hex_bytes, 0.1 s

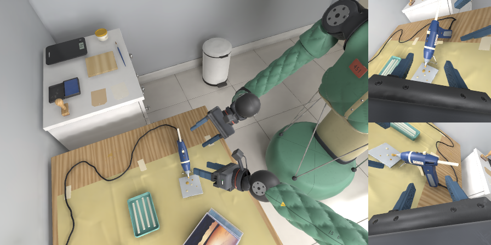R 13 709 414, -83 46 -31, -55 -62 56, 67. L 23 710 287, -80 42 44, 60 60 52, 69. Camera 792, -5 83 56, 100 6 0

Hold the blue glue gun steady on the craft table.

8027FE8008018018006417E77F68A28017FF800666
